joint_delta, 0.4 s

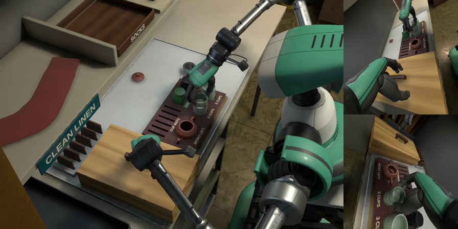R joints -19 129 57 131 108 -43 19, 439 -47 902, 1 -1 -100, 57 82 0, 44, tips 15 17 124, 24 76 125, 6 75 125, -10 42 56, -22 41 51. L joints 139 85 -95 110 123 -81 -34, 467 293 957, 0 0 -100, -43 90 0, 62, tips 15 -8 124, 24 -85 126, 6 -85 125, -10 -40 66, -21 -40 59. Torso joints 102. Base. Camera 202 840 1866, 24 -61 -76, -93 -36 0

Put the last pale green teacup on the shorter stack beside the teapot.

R499503489508477512513485t501515497i499493499m500493498r500500500l501500500 L500500500500500500500499t500500500i500500500m500500500r500500500l500500500 B500500500
